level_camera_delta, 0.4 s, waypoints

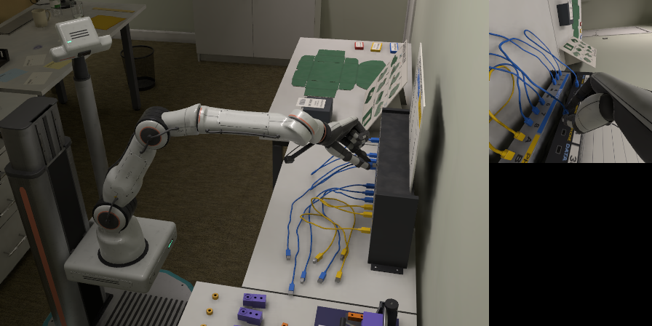R 335 944 1423, 75 64 -16, 23 -3 97, 0, tips 22 52 177, 23 81 179, 9 64 89, -15 61 79, -31 60 72. Base. Camera 1144, -2 55 83, 100 3 0

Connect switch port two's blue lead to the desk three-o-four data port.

R505499499500500500500t501512496i502489497m500500500r500500500l501500500 B500500500
